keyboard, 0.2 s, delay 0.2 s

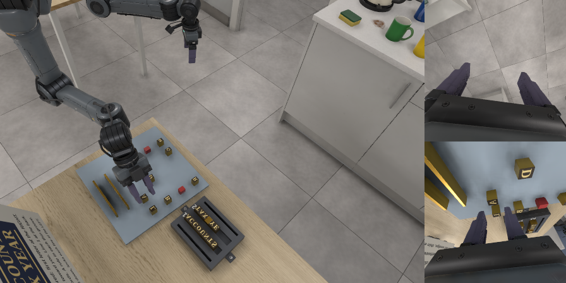R -143 868 428, 32 87 -38, 77 -1 64, 36. L -35 858 1103, 0 100 0, -23 0 97, 94. Base. Camera 932, 6 80 59, 100 -7 0

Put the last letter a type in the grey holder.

R> d1 f1
